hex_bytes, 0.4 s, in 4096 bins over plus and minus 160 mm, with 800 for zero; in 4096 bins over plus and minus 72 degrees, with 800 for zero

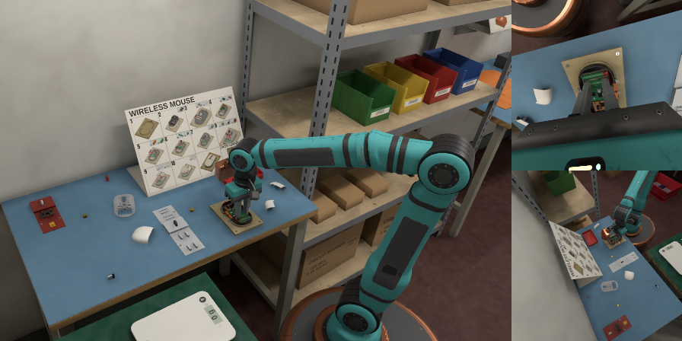R 33 986 1133, 0 100 0, -82 0 -57, 20. Camera 1829, 5 58 81, 100 -8 0

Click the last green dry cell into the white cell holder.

8047FE894800800800D0A
